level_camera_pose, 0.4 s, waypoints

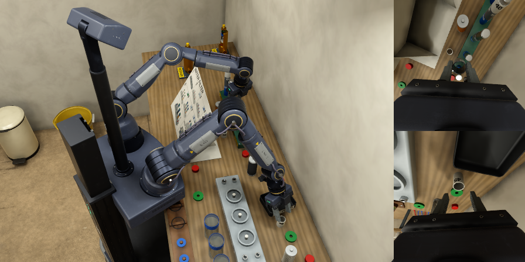R 326 1333 781, 26 91 -31, 76 0 65, 52. L 162 1180 1304, -11 98 17, 85 1 52, 31. Base. Camera 1416, -1 73 68, 100 2 0
R581833445526591469576500565052 L540795576489598517585501552031 B500500500

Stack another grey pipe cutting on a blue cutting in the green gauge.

L550803577491598518590500543000 B501500500
